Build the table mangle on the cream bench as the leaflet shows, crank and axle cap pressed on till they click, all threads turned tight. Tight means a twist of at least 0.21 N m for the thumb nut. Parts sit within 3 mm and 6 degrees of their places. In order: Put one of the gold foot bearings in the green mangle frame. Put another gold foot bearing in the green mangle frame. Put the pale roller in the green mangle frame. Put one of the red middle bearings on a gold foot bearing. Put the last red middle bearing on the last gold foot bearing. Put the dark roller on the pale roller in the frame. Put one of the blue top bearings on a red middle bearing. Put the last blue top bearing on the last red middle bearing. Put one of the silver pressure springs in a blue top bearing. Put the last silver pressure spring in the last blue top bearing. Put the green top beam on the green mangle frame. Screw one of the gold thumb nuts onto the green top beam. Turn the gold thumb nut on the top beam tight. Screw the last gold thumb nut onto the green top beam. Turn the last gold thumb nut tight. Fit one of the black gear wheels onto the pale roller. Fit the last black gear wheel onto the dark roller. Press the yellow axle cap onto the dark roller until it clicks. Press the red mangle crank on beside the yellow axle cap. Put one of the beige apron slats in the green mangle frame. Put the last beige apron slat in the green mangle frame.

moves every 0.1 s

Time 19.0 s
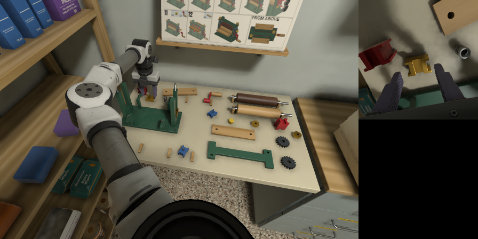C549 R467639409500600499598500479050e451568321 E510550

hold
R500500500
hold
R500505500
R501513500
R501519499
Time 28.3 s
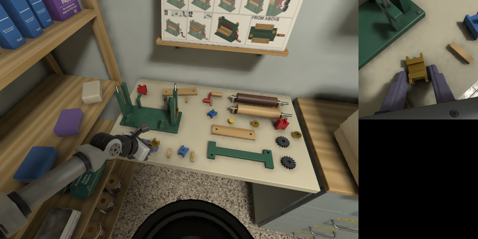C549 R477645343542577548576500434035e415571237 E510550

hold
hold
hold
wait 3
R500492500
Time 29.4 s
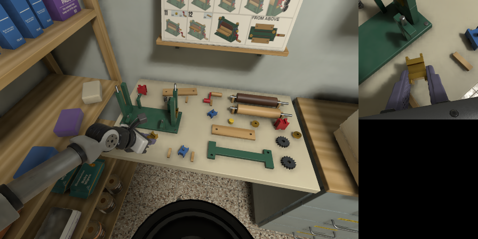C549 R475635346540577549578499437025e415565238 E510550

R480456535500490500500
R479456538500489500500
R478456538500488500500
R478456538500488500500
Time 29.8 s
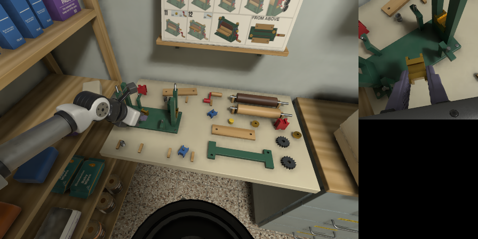C549 R467618360532578554586499449025e416556246 E510550

R478456538500488500500
R478457539500489500500
R476459538500488501500
R470466533501487501500
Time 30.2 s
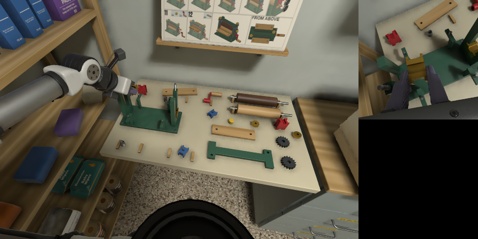C549 R458601376523579558593499464025e418546256 E510550

R466476525501487500500
R471495512502489500500
R481512500502491500500
R491522495
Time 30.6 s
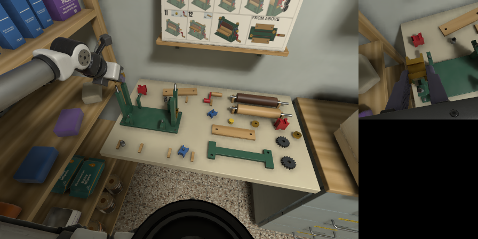C549 R447597382513577562598500479025e420543258 E510550

R497520497500498500500
R500513500
R500505500
hold
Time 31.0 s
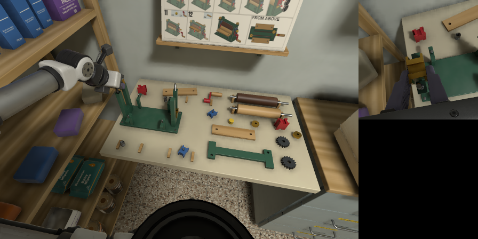C549 R446603382512577562598500481025e419544258 E510550

hold
hold
R500503500
R500505500
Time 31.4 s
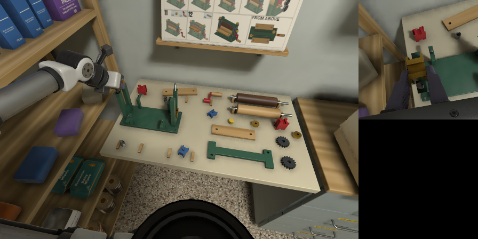C549 R446604382512578562598500481025e419545258 E510550

R501507500
R501505500
R500503500
hold
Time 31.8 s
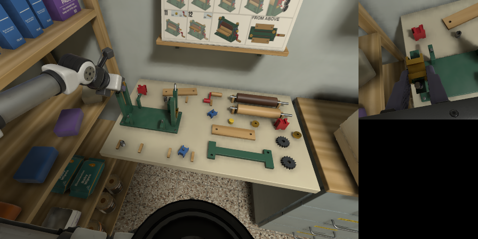C549 R446606382512578562598500481025e419545258 E510550

hold
hold
R500514500
R500529500
R500540500
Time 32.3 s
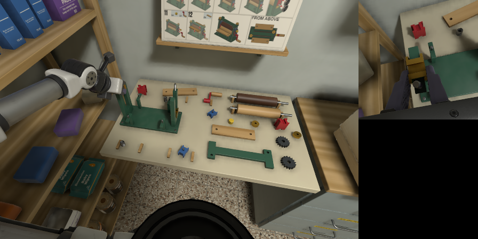C549 R446611382512577562598500481025e418548259 E510550

R500539500
R500539499
R500537499
R501530500
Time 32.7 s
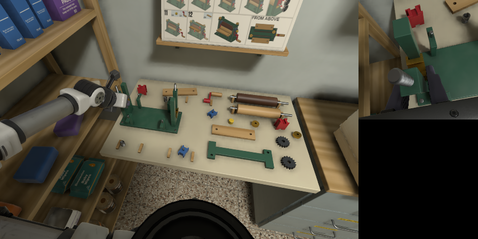C549 R446627382512577562598500481025e417555261 E510550

R501520500500500500510
R500509500500500500506
hold
hold
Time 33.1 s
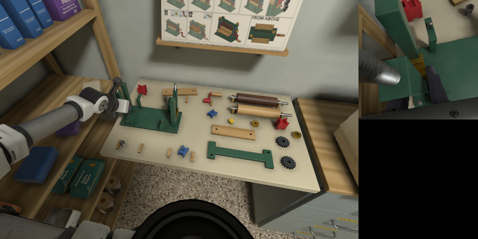C549 R446632382513577562598499481026e417557262 E510550

hold
hold
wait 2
R499492493500500500524
R498483485
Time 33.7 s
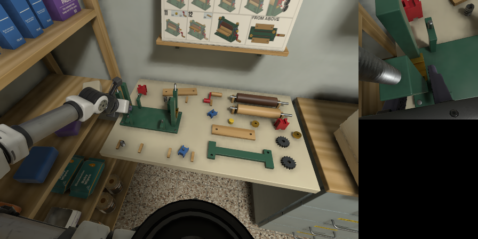C549 R446631381513577562598499481031e417557261 E510550

R498473474
R502471467
R510477458
R522486453499499499500e505483459
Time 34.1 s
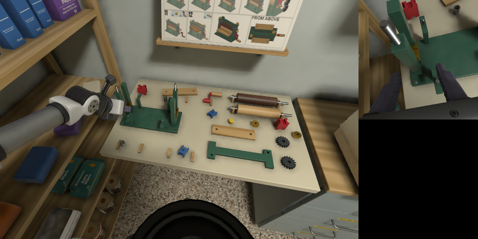C549 R447621368512577562598500481055e417549248 E510550

R537495459498496498500e501500470
R548500471497493496500e499506491
R556502488495490494500e497506517
R559502499494487493500e498503539
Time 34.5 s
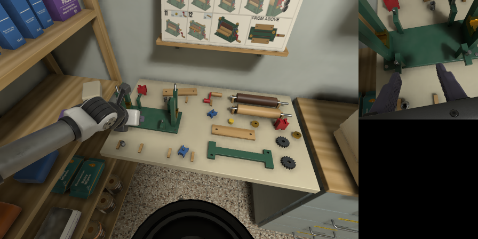C549 R464620356510579560599495490055e418549243 E510550

R561503505494486493500e500505554
R561503506494486493500e504505561
R560503505493486493500e509505565
R560503505493485493500e514505568
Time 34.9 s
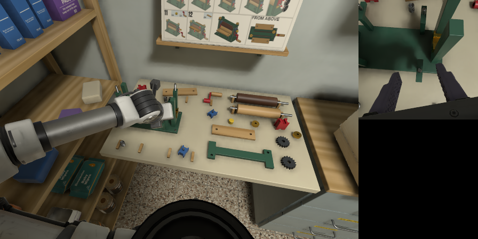C549 R488621357506584555598486511055e419550266 E510550

R560503505494485493500e521504569
R560503505494486493500e528503568
R560503505494486493500
R561503505494485493500
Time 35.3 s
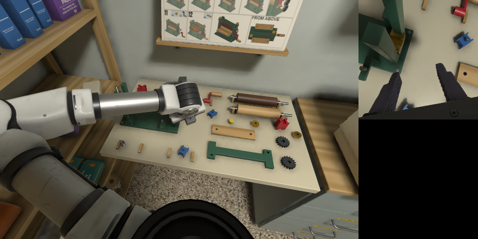C549 R512622359504588548593479531055e429552294 E510550

R561503505494485493500
R561502505494486493500
R560502505494486492500
R561502504494486492500
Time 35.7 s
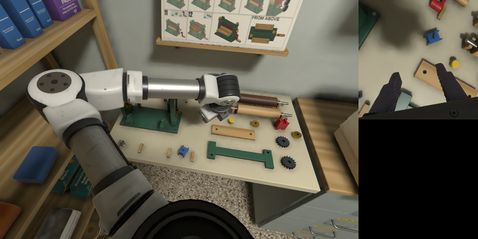C549 R536623361503591541582474551055e447556316 E510550

R560503505494486493500
R561503505494486493500
R559503508494485493500
R557503510494484493500
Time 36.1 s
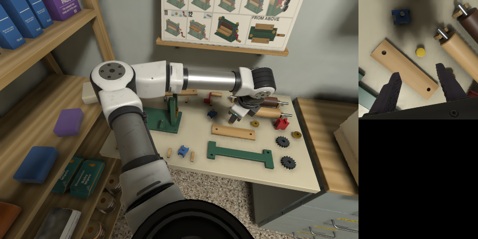C549 R561624363504594534567472569055e469561330 E510550

R549505515493482494500
R542506519493482495500
R534507523493481495500
R529506526494481495500
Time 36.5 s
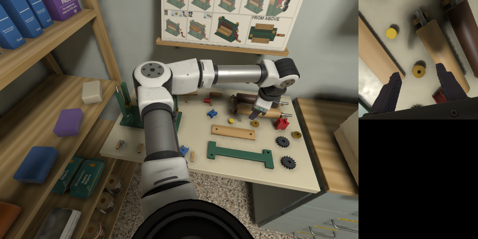C549 R579626370504597525545476586055e488566337 E510550

R526507527494481496500
R524508526494482496500
R518511520495486497500
R511513514497492498500
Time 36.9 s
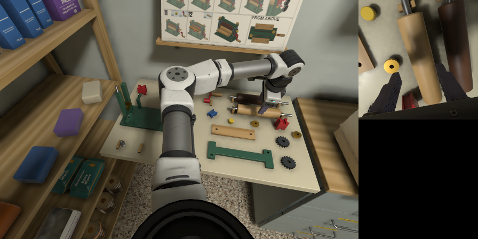C549 R588630380503598517521482596055e501570338 E510550

R505509507
R501504503500499500500
hold
R500500500
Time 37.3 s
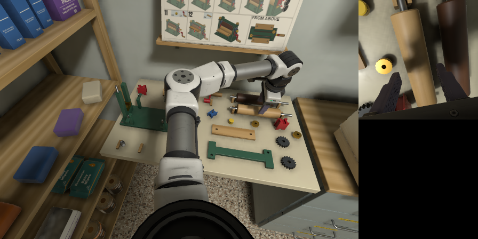C549 R589632382503599516518483597055e503571339 E510550

hold
R500505500
R500512501
R500521503
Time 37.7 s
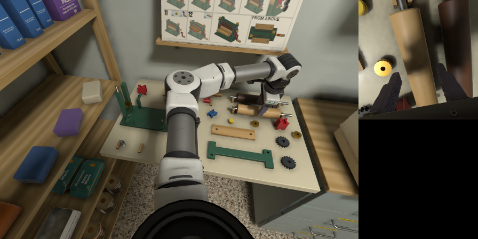C549 R589635382503599517518483597055e504573339 E510550

R501527505
R501527504
R501520503
R500510502
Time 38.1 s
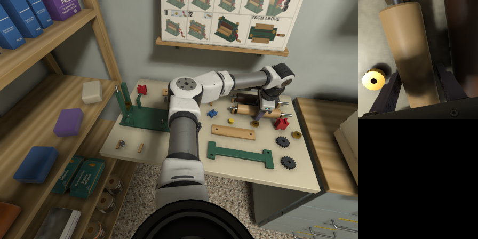C549 R590644384503599516518483597055e505577338 E510550

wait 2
R500500500500500500460
R500500500500500500460
R500500500500500500460
hold
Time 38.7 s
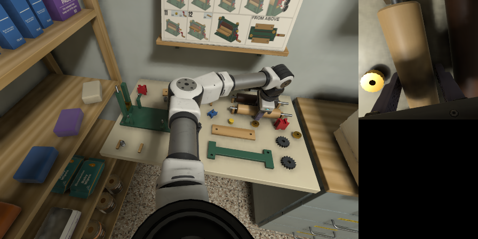C549 R590645384503599517518483597044e505578338 E510550

R500500500500500500460
R500500500500500500490
R500500500500500500490
R500500500500500500490
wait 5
R500491500
R498481499
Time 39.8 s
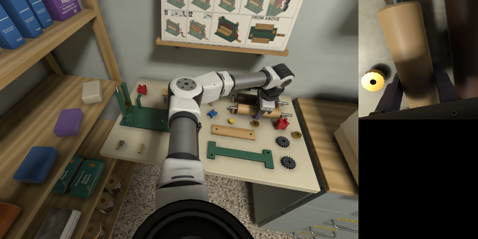C549 R590643384503599516518483597044e505578338 E510550

R490469498
R478462496
R464460493
R455463491499500499500
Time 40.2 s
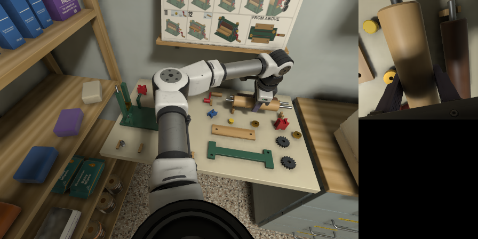C549 R580629382503598517518483597044e496570338 E510550

R451465490
R450465490
R450465490
R450465491499499500500
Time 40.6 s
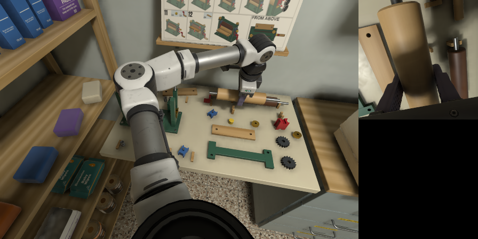C549 R560616378504599516518483597044e476563333 E510550

R450465490
R450465490
R450465490500500499500
R451465490
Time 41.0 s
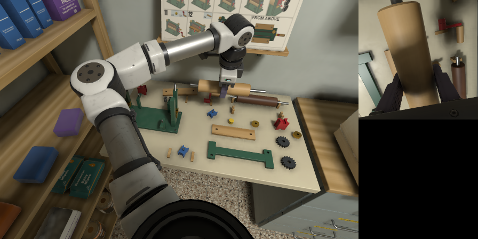C549 R540602374505599516517483597044e459557325 E510550

R450465490
R450465491
R448468492
R447472493
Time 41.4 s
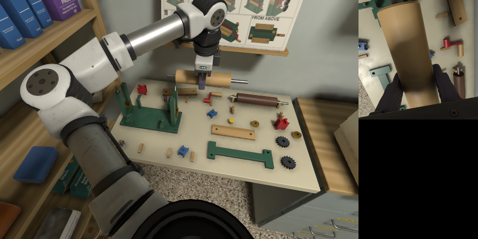C549 R519590371505599516517483597044e445552313 E510550

R444484497
R442497502500500499500e471512471
R440507505
R440509506
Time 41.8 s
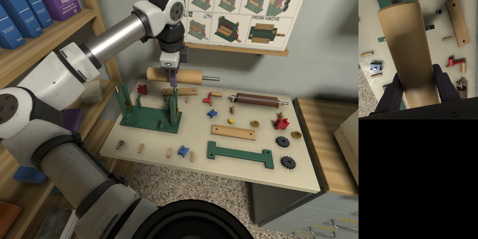C549 R496589371506599516517484597044e433556301 E510550

R440509506
R442511507501500501500
R453520512501500502500
R466530516500501502500
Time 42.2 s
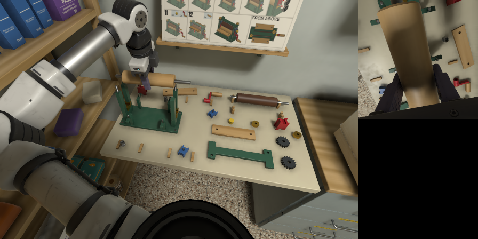C549 R475596376505599516518483597044e426561292 E510550

R482540514500501502500
R493546508
R500549502e498528500
R501547500
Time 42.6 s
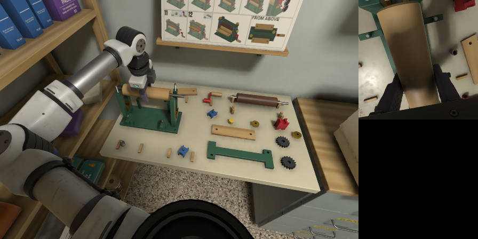C549 R472615379504599516519483597044e425570292 E510550

R501540500
R501531500
R501517500
hold
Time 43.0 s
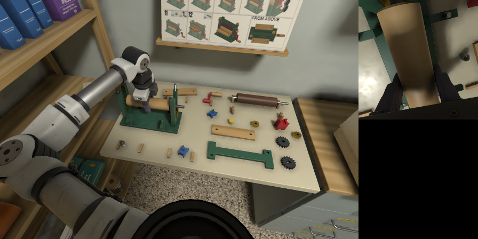C549 R472626379504599516519483597044e425577291 E510550

R500498499500500501500
hold
hold
R500503500
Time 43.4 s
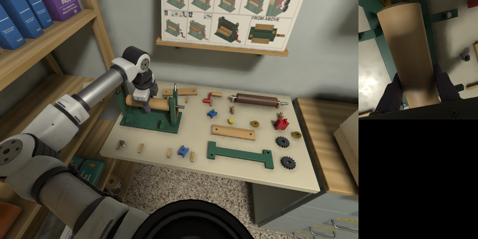C549 R472626379503599516519484597044e425577291 E510550

R500507500
R500511499
R500511499
R500511499
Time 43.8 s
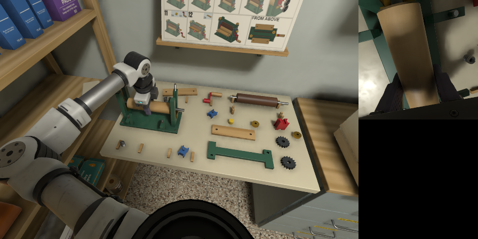C549 R472630379503599516519484597044e425579291 E510550

R500510500
R500506500
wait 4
R500500500500500500510
R500500500500500500507
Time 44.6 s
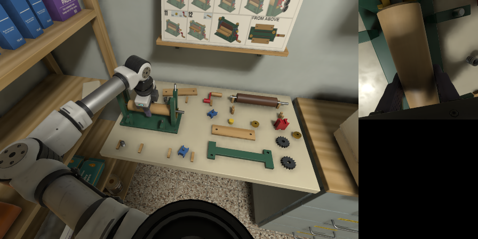C549 R472633379503599516519483597044e425580291 E510550

hold
hold
hold
hold
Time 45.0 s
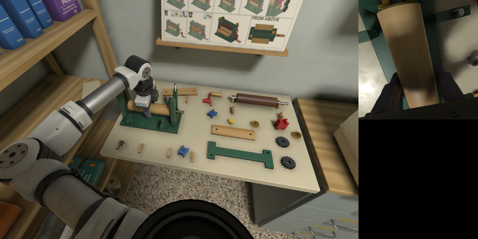C549 R472633379503599516519483597051e425580291 E510550

R500492498
R500479496
R504466493
R511459489
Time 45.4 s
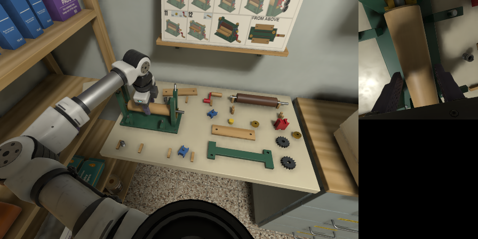C549 R473626377503599516519483597051e425577290 E510550

R520456485500500500484
R528455481
R535456480499500501500
R540459481
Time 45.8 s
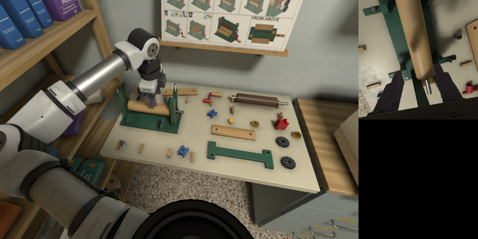C549 R483608370502599516519483597040e425567291 E510550

R545467484499499501500
R551477488499499502500e519482526
R556488492499498502500
R559498496498498503500
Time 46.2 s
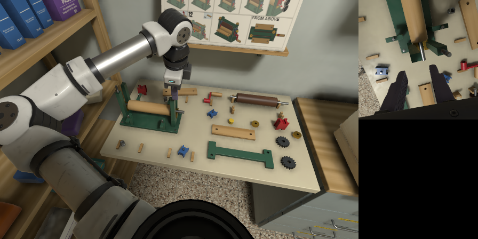C549 R503597365499599516518485597035e433558301 E510550

R559506498498498503500
R559510500498499503500
R558513501499498503500
R558514501499498503500
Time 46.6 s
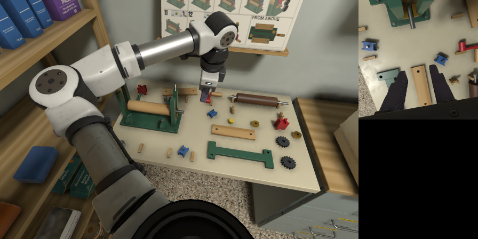C549 R526601364494599513516488598035e449554317 E510550

R558514501499498504500e551501535
R557515501498498504500e554502532
R557517501498497505500e558503529
R556518501499497505500
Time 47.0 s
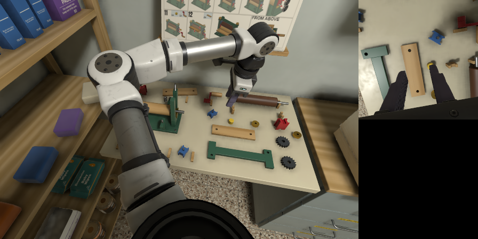C549 R549607364487599510513491599035e471554330 E510550

R557518501499497505500
R556519502498497505500
R556519501498497505500
R555520501499497505500
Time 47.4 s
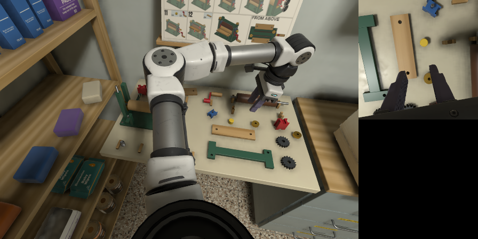C549 R572614365479598507509495599035e496557337 E510550

R556520501499497505500
R556520501498497505500
R556519501498497505500
R556520501499497505500
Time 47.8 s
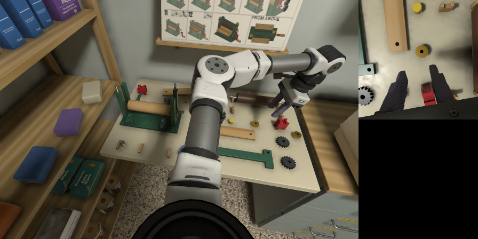C549 R594622365472596503505498600035e525562336 E510550

R551521501499498505500
R542525501499498504500
R528521502499498503500
R513512502500499501500
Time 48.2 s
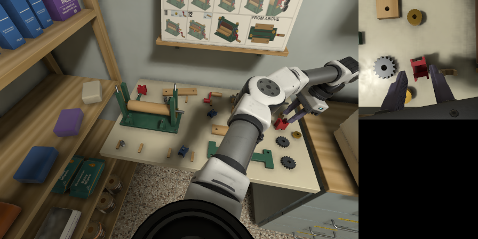C549 R612631365466594500501501600035e550570326 E510550

hold
hold
hold
R496509500
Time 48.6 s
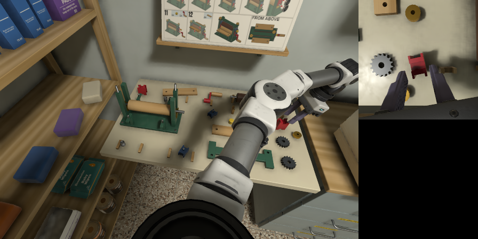C549 R613632365466594500501500600035e552570325 E510550

R492519500
R491523500
R493519500
R496511500
